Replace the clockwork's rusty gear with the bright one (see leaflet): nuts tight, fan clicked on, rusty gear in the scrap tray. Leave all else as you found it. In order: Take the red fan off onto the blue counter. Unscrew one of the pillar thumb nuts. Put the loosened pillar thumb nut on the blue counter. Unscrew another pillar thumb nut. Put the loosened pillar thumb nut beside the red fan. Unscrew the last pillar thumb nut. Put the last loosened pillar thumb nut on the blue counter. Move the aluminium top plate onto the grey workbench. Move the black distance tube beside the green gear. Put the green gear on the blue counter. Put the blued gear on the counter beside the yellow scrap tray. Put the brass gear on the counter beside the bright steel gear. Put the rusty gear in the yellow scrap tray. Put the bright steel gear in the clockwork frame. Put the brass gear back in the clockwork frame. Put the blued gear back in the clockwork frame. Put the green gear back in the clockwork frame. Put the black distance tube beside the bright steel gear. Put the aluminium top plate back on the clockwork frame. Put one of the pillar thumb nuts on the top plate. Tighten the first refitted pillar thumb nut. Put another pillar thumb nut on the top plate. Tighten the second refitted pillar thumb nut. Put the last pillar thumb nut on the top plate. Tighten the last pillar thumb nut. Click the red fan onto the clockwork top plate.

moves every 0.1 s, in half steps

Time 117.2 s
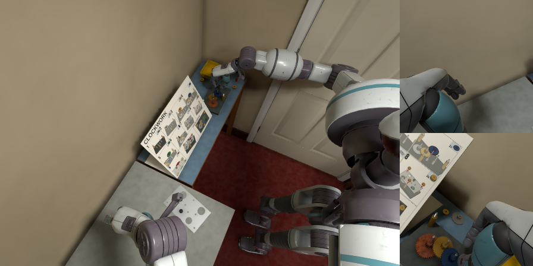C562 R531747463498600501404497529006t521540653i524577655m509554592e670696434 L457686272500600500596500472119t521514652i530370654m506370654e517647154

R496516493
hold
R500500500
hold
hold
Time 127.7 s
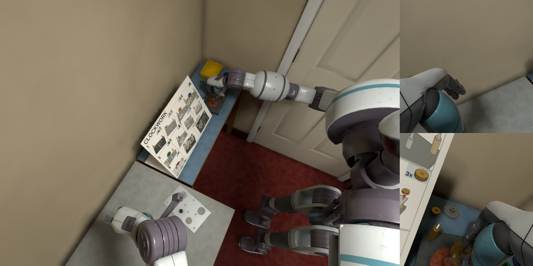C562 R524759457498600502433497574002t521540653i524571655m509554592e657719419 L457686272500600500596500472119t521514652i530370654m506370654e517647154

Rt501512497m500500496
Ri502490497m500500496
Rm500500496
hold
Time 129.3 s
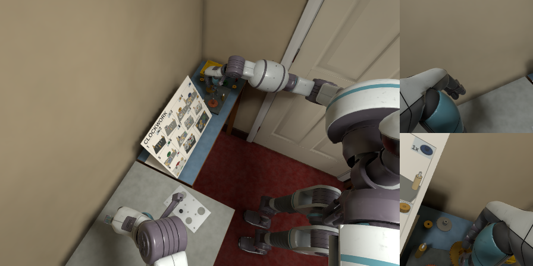C562 R519746463498600502428497570001t521541653i525571655m509555579e652713427 L457686272500600500596500472119t521514652i530370654m506370654e517647154

R438546576500480500500
R444558573501480502500
R458570557499484503500
R471574538499490503500
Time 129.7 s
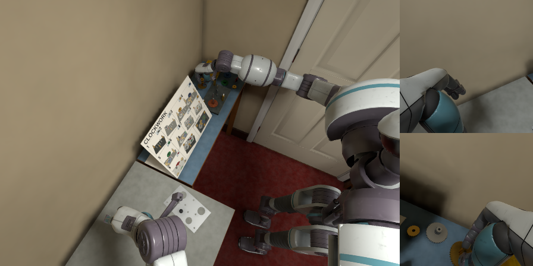C562 R508758478499600501419499559001t521541653i525571655m509555579e640711431 L457686272500600500596500472119t521514652i530370654m506370654e517647154

R486560516502494504500
R496540505
R500520500
hold
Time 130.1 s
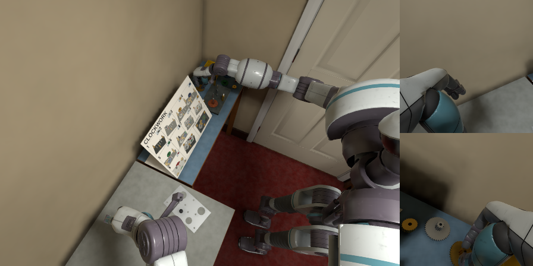C562 R506766481498600502418497557001t521541653i525571655m509555579e638713430 L457686272500600500596500472119t521514652i530370654m506370654e517647154

Rt503511497m500501499
hold
Rt503508498i501492497
Rt501503499i500497499m500499501
Rt500499500i500501500
hold
Rt500499500i500501500
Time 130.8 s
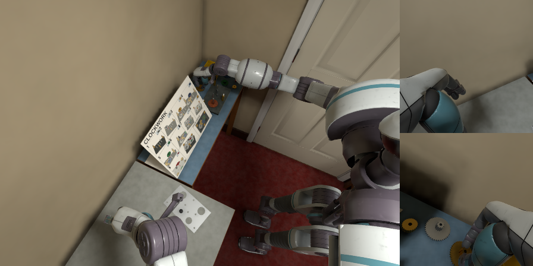C562 R506766481498600502418497557003t520540653i525573655m509555579e638713429 L457686272500600500596500472119t521514652i530370654m506370654e517647154

Rt500499500i500501500
Rt500497500i500503500
Rt501496500
R501502497t500496500
R501488497i499502500
R503468496
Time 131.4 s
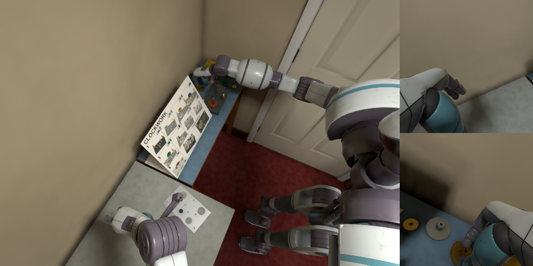C562 R506766480498600502418497557008t521537653i524576655m509555579e638713430 L457686272500600500596500472119t521514652i530370654m506370654e517647154

R507444487t500501501i499502500m500499504
R517434473t501503500i500501500m500499508
R527438454t501503500
R537450437499502498500
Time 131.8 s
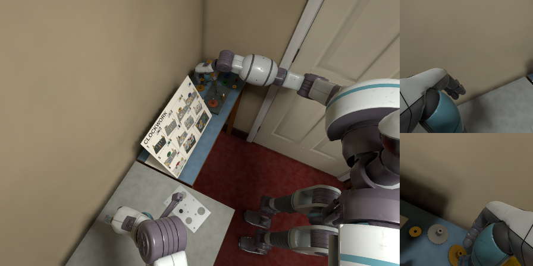C562 R509753475497600502418496557006t521538653i524577655m509554586e644710432 L457686272500600500596500472119t521514652i530370654m506370654e517647154

R542466426m500500503
R546478421m500500503
R547490418
R545498424499502498500m500500503
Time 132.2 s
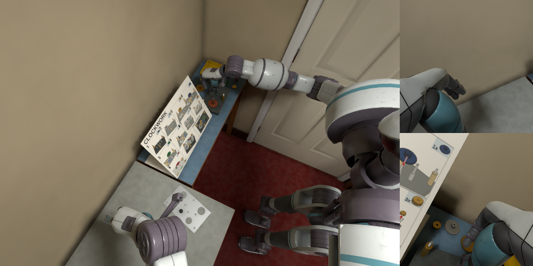C562 R519748458497600502418496558006t521539653i524577655m509554590e655710428 L457686272500600500596500472119t521514652i530370654m506370654e517647154

R537504437
R527504454m500501503
R514504475
hold
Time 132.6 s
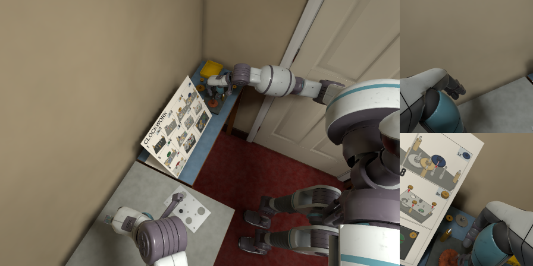C562 R525748448498600502419497558006t521539653i524577655m509554593e661712424 L457686272500600500596500472119t521514652i530370654m506370654e517647154

hold
hold
hold
hold
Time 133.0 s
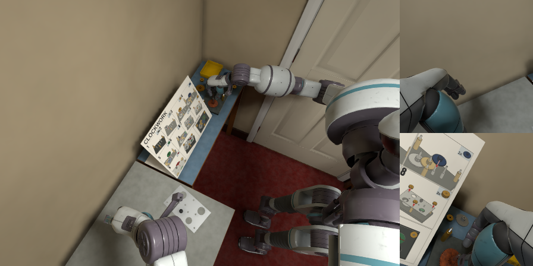C562 R525748448498600502419497558006t521539653i524577655m509555593e661712424 L457686272500600500596500472119t521514652i530370654m506370654e517647154

R499512498e502500499
R498526496e502504495
R498534496e502510490
R499536498e502512487
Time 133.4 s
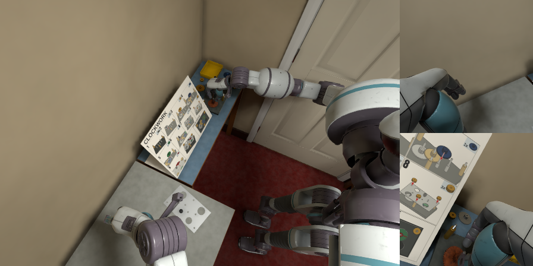C562 R524754447498600502419498558006t521539653i524577655m509555593e661713423 L457686272500600500596500472119t521514652i530370654m506370654e517647154

R500538500
R500534500
R502530499
R500520500
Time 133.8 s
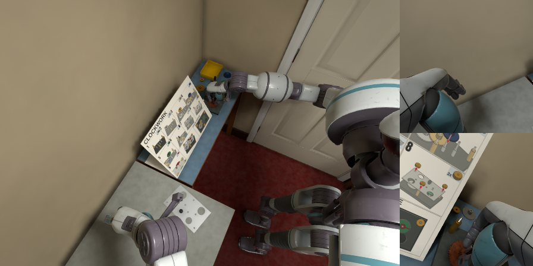C562 R524761447498600502419498558006t521539653i524577655m509555593e662715421 L457686272500600500596500472119t521514652i530370654m506370654e517647154

R500510500
hold
Rt500501500i499500500
hold
Ri500498500
Rt500499500i500495500
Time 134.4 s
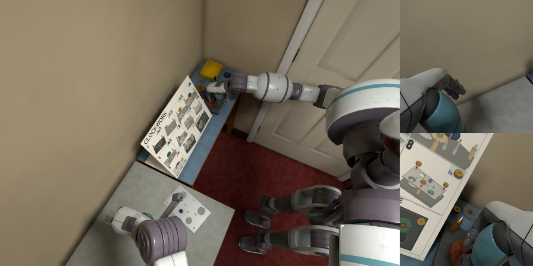C562 R524761447498600502419497558006t521539653i523577655m509555593e662716421 L457686272500600500596500472119t521514652i530370654m506370654e517647154

Ri501495500
Ri501494500
Ri501494500
Rt501504499i501496498m500500499
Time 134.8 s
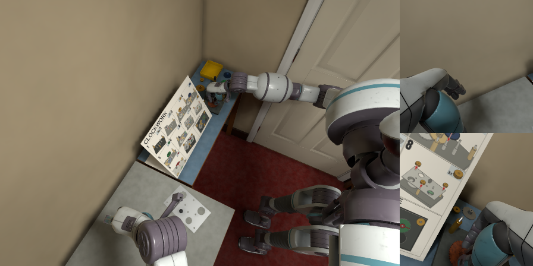C562 R524761447498600502419497558004t521538653i524572656m509555593e662716421 L457686272500600500596500472119t521514652i530370654m506370654e517647154

Rt501508498i501493497m500500496
Rt501511497i501490496
Rm500500496
Rm500500496
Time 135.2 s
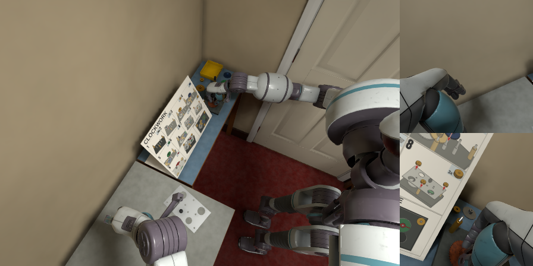C562 R524761447498600502419497558002t521540653i524571655m509555588e662716420 L457686272500600500596500472119t521514652i530370654m506370654e517647154

Rm500500496
Rm500500496
hold
R500500500m500500496
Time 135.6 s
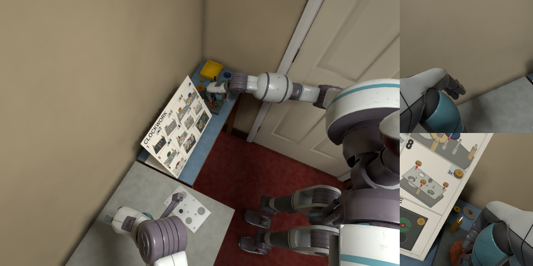C562 R524761447498600502419497558002t521540653i524571655m509555584e662716420 L457686272500600500596500472119t521514652i530370654m506370654e517647154

R500488500
R500472500m500500496
R500458500
R500456500
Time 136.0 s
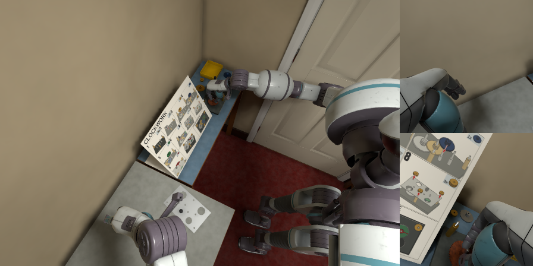C562 R524755447498600502419497558002t520540652i524571655m509555579e662714422 L457686272500600500596500472119t521514652i530370654m506370654e517647154

R500456500
R499454503
R500442504
R499426507
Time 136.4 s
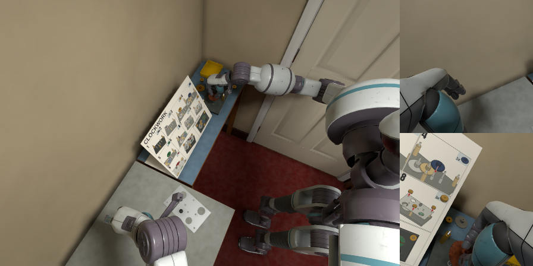C562 R524744448498600502419497558002t520540652i524571655m509555579e661711425 L457686272500600500596500472119t521514652i530370654m506370654e517647154

R500416521
R500418538
R500438559
R498462573e495464532
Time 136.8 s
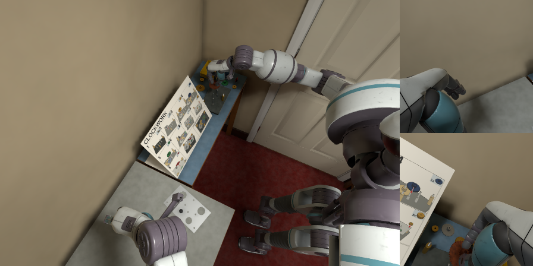C562 R524728457498600502419497558002t520540652i524571655m509555579e659704432 L457686272500600500596500472119t521514652i530370654m506370654e517647154

R500490589498498501500
R500510598
R499526600
R500538598
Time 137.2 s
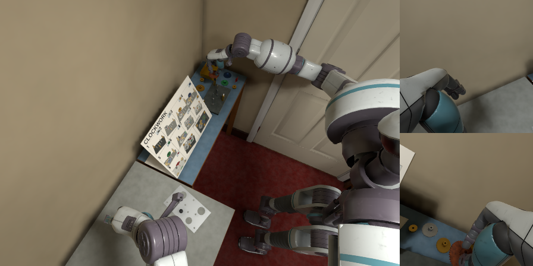C562 R524731478498600501418498558002t520540652i524571655m509555579e657699437 L457686272500600500596500472119t521514652i530370654m506370654e517647154

R501548595502498499500t503509498i501491497m500501499
R499552591
R498556590
R500560586501500502500
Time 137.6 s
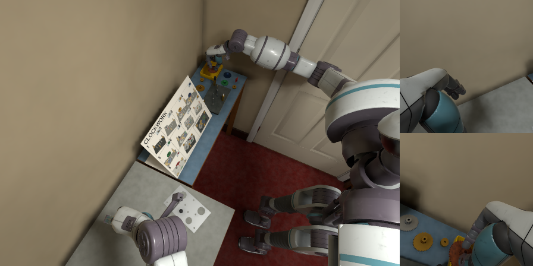C562 R524743498499600501418499557002t521540653i524571655m509556578e653698439 L457686272500600500596500472119t521514652i530370654m506370654e517647154

R499562584
R499562580
R500552564
R499540546
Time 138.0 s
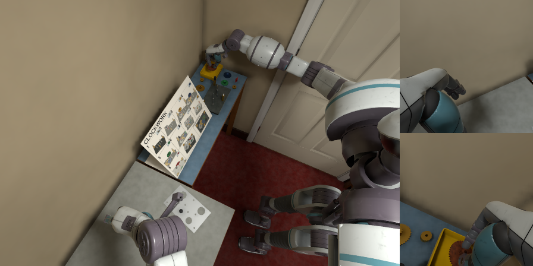C562 R524754513498600500418498557002t521540653i524571655m509556578e645699440 L457686272500600500596500472119t521514652i530370654m506370654e517647154

R499522523
R501508506503498501500
hold
hold
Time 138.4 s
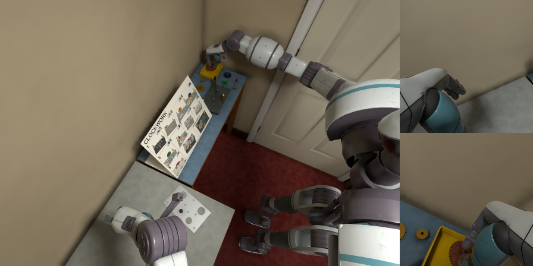C562 R524756515498600501417497556002t521540653i524571655m509556578e643700440 L457686272500600500596500472119t521514652i530370654m506370654e517647154

hold
hold
R500514500
R501530497
R501540497
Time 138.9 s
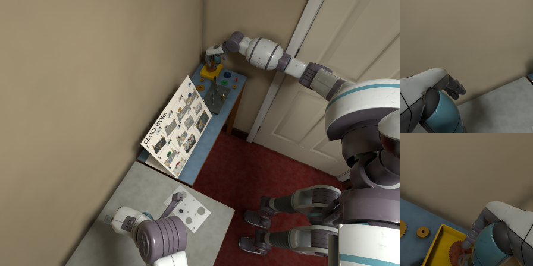C562 R524759515498600502417498556002t521540653i524571655m509556578e643701439 L457686272500600500596500472119t521514652i530370654m506370654e517647154

R499538498
R499530498
R500520500
R500508500
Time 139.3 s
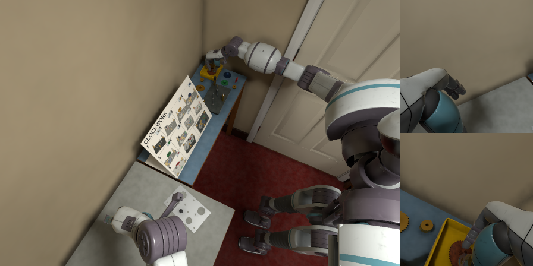C562 R524766515498600501417497556002t521540653i524571655m509556578e642703437 L457686272500600500596500472119t521514652i530370654m506370654e517647154

Rt503510498i501492498
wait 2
Rt503507498i501494498
Rt501502499i500498499
Rt500499500i500501500
hold
Rt500499500i500501500
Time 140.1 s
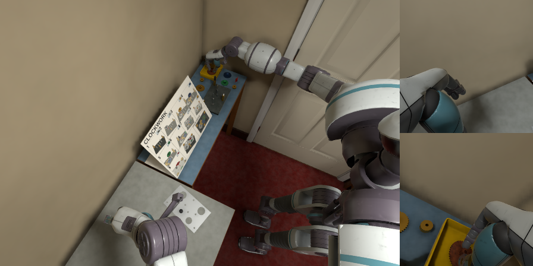C562 R524766515498600502417497556004t520539653i524572655m509556578e642703437 L457686272500600500596500472119t521514652i530370654m506370654e517647154

Rt500499500i500501500
Rt500498500i499502500
hold
R500500500i500502500
R499484498t501498500
R497464495i500502500
R485448481500498500500t500501500i499502500m500498503
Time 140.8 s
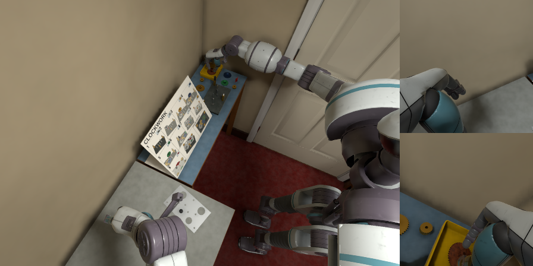C562 R524763515498600502417497556007t521537653i524574655m509556578e643702438 L457686272500600500596500472119t521514652i530370654m506370654e517647154

R473448462500494500500t500502500i499502500m500499505
R456462442500490500500t500503500m500499510
R445480427499486498500
R438496417499484498500m500500504
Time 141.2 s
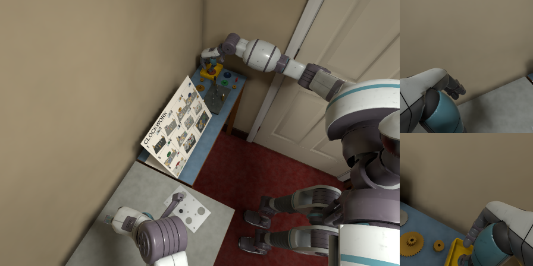C562 R517754505498600502414497551006t521539653i524576655m509554586e641702439 L457686272500600500596500472119t521514652i530370654m506370654e517647154

R435506417498484501500m499500503
R435514417498484501500
R437520416498484501500m500500503
R440522417500484500500m500500503
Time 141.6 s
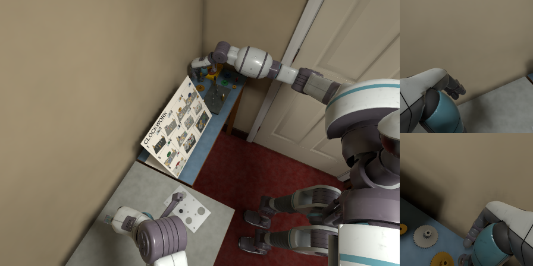C562 R501756485498600501408498539005t521540653i524577655m508554591e634706436 L457686272500600500596500472119t521514652i530370654m506370654e517647154

R442526420500486500500
R452524435498490501500
R463518452498492501500
R482510475
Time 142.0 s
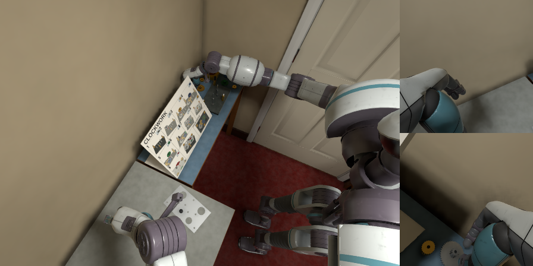C562 R492761472498600501405498532005t521540653i524577655m508554593e627711432 L457686272500600500596500472119t521514652i530370654m506370654e517647154

hold
hold
hold
hold
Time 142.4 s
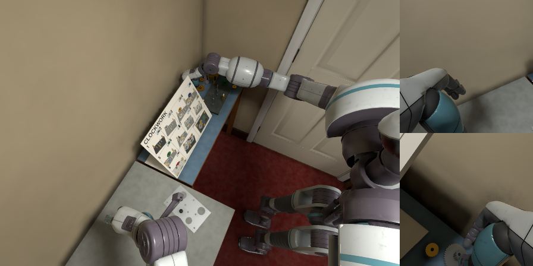C562 R490761470498600501405498531005t521540653i524577655m508554593e626711431 L457686272500600500596500472119t521514652i530370654m506370654e517647154

R499512498
R500524496
R502528495
R501520497
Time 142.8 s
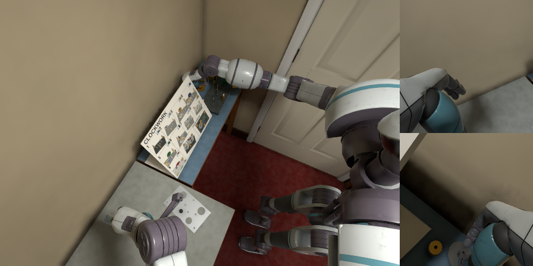C562 R490765469498600501405498531005t521540653i524577655m508554593e626713430 L457686272500600500596500472119t521514652i530370654m506370654e517647154

R500512500
Rt500500501
hold
hold
Ri500499500
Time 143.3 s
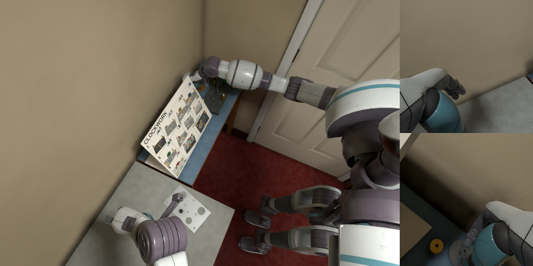C562 R490766469498600501405498531004t521540653i524576655m508554593e626713430 L457686272500600500596500472119t521514652i530370654m506370654e517647154

Ri500495500
hold
Ri501495500
Rt500503499i500498499
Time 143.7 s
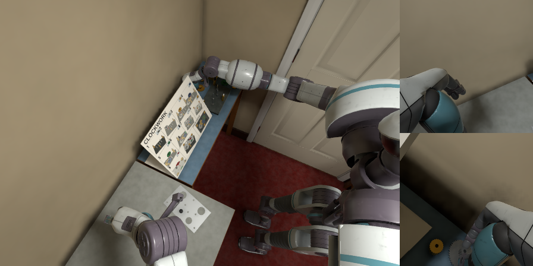C562 R490766469498600501405498531003t521540654i524573655m508554593e626713430 L457686272500600500596500472119t521514652i530370654m506370654e517647154

Rt501507498i501495498m500500498
Rt501511497i501491497m500499496
Rt501511497i502490497
Rm500500496
Rm500500496
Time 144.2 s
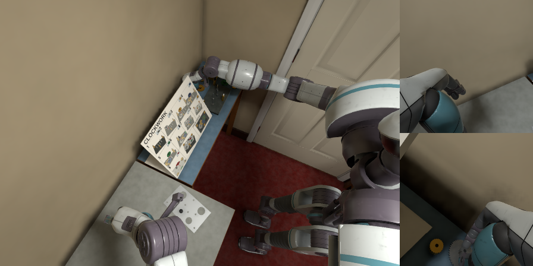C562 R490766469498600501405498531000t521542653i524572655m508553589e626713430 L457686272500600500596500472119t521514652i530370654m506370654e517647154

Rm500500496
Rm500500496
hold
R499500498m500500496
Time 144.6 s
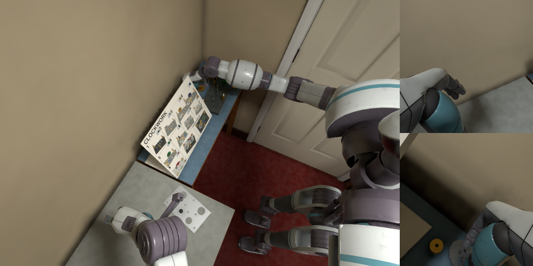C562 R490766469498600501405498531001t521542653i525572655m509554584e626713430 L457686272500600500596500472119t521514652i530370654m506370654e517647154

R501484497
R504462495m500501497
R518436491
R536428478
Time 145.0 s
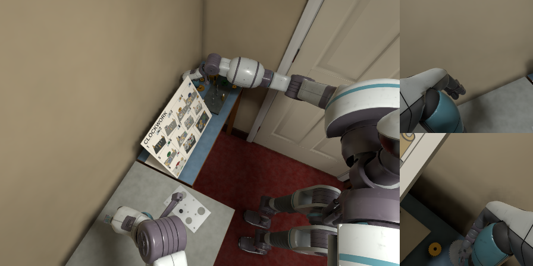C562 R492759468497600501405497531001t521542653i525572655m509554580e629711432 L457686272500600500596500472119t521514652i530370654m506370654e517647154

R556434465500502500500m500501499
R570446458
R580464451499502498500
R584476449499504498500
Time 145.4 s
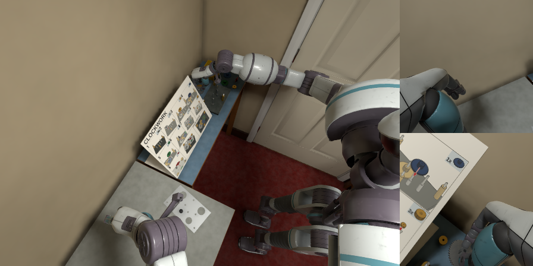C562 R504748461497600502405496532001t521542653i525572655m509555579e645707434 L457686272500600500596500472119t521514652i530370654m506370654e517647154

R584488449
R580496451497502499500e581498477
R563508462497502499500e562504476
R542514473499502498500
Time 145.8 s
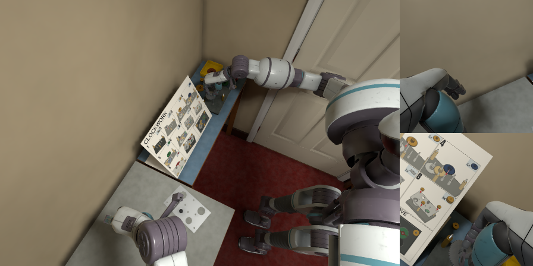C562 R522746449496600501406496535001t521542653i525572655m509555579e662706430 L457686272500600500596500472119t521514652i530370654m506370654e517647154

R520510487
R505504497
hold
hold
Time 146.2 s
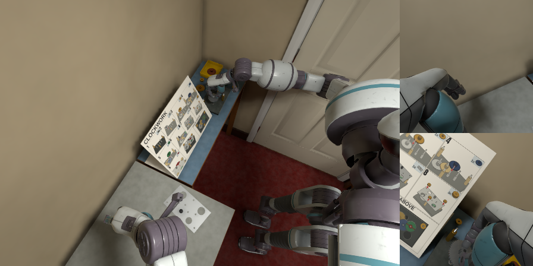C562 R524747448497600501406497535001t521542653i525572655m509555579e664706429 L457686272500600500596500472119t521514652i530370654m506370654e517647154

hold
R500502500497500499500
R498504501495500498500t502510497
R498508501
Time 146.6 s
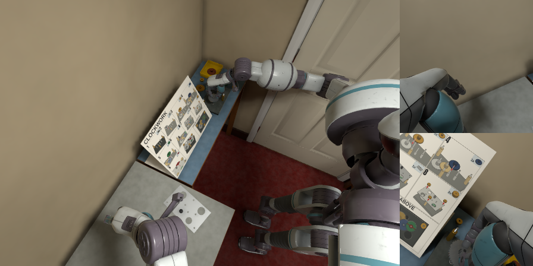C562 R524748448498600500406498535001t521542653i525572655m509555579e664706429 L457686272500600500596500472119t521514652i530370654m506370654e517647154

R499512503
R501518502
R502524499
R502536499
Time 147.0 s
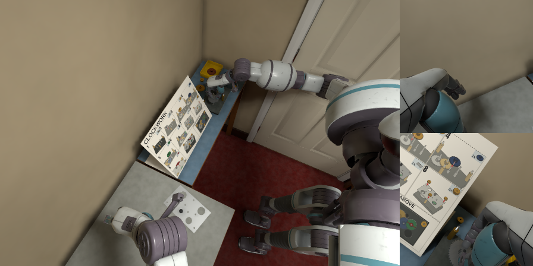C562 R524750448498600499406499535002t522541653i525571655m509555579e664707428 L457686272500600500596500472119t521514652i530370654m506370654e517647154

R498536501
R498532501
R500530500
R500526500
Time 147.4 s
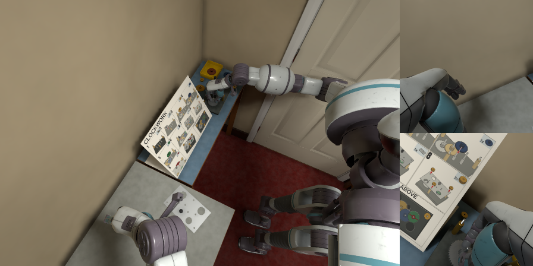C562 R524758448498600499406499535002t522541653i525571655m509555579e664709426 L457686272500600500596500472119t521514652i530370654m506370654e517647154

R500522500
R500512500
hold
hold
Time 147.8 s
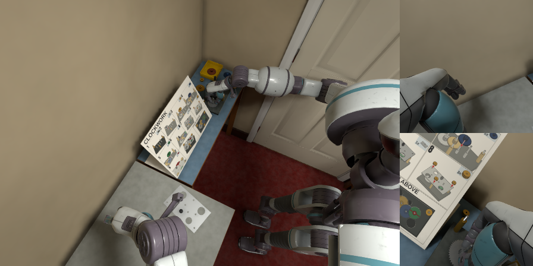C562 R524761448498600499406499535002t522541653i525572655m509555579e664710425 L457686272500600500596500472119t521514652i530370654m506370654e517647154

Rt501505499i500496499
Rt500499500i500499500
Ri500501500
hold
Rt500499500i500501500
Ri500501500
R500494500i500502500
R500480500
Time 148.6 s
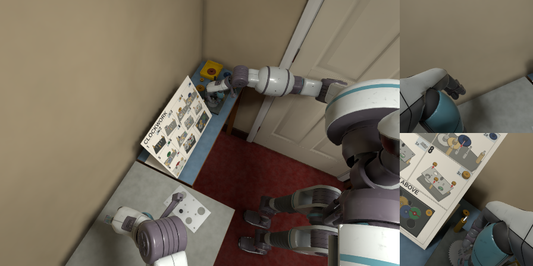C562 R524761448498600499406499535005t521539653i525574655m509555579e664710425 L457686272500600500596500472119t521514652i530370654m506370654e517647154

R500466500
R500460500i499502500m500498504
R498456501t500501500m500500505
R497448506m500497507
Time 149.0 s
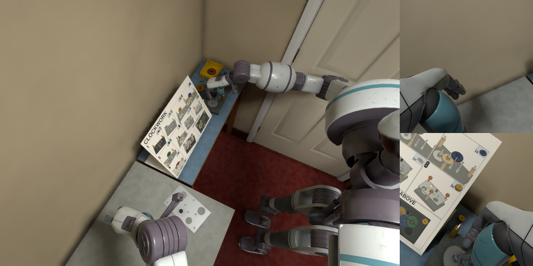C562 R524751448498600499406498535005t521539653i524576655m509554583e664707428 L457686272500600500596500472119t521514652i530370654m506370654e517647154

R491448516500502500500m500500508
R483460527
R474482545500502500500i500501500m500502505
R464506564502502499500m500500503
